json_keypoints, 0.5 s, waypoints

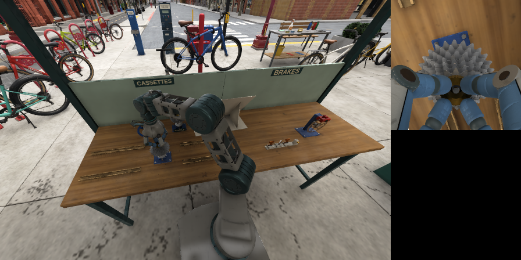R 517 253 153, 0 0 -100, 47 -88 0, 22, tips 0 -20 155, 20 0 155, 0 20 155, -20 0 155. Base. Head -12 45. Camera 19 146 719, 69 -15 -71, -21 -98 0
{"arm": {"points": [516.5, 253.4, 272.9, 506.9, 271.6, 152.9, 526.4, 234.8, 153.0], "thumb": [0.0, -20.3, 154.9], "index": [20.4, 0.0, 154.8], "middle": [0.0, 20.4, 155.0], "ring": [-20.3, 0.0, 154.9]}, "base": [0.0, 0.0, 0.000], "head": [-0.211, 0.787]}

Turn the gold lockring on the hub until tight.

{"arm": {"points": [516.7, 253.4, 269.7, 502.5, 282.5, 149.6, 531.1, 223.9, 149.7], "thumb": [0.0, -33.3, 157.6], "index": [33.5, 0.0, 157.7], "middle": [0.0, 33.4, 157.9], "ring": [-33.5, 0.0, 157.8]}}
